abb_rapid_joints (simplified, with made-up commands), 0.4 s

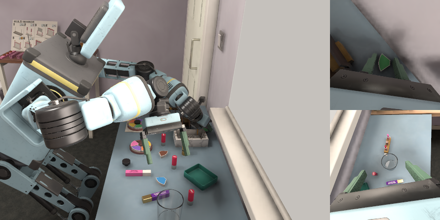R joints 161 58 -116 116 -106 108 116, 506 -418 981, 24 -60 -76, -93 -36 0, 110. L joints 125 -5 -110 50 -119 82 103, 718 66 804, 50 45 -74, 66 -75 0, 46. Torso joints 300. Base. Camera 457 -1061 1450, 4 90 -44, 100 -3 4
T_ROB_R: MoveAbsJ [160.6,58.3,-115.6,115.6,-106.0,107.9,116.3], v10, fine, tool0;
T_ROB_R: g_MoveTo 109.7;
T_ROB_L: MoveAbsJ [124.9,-4.9,-110.0,50.5,-118.7,82.4,103.3], v10, fine, tool0;
T_ROB_L: g_MoveTo 46.1;
Set_torso [299.5];
Set_base [0.0,0.0,0.0];

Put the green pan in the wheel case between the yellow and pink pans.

T_ROB_L: MoveAbsJ [123.0,-9.5,-108.6,40.0,-116.5,84.6,102.9], v150, fine, tool0;
T_ROB_L: g_MoveTo 42.1;
Set_base [0.0,-0.1,0.0];
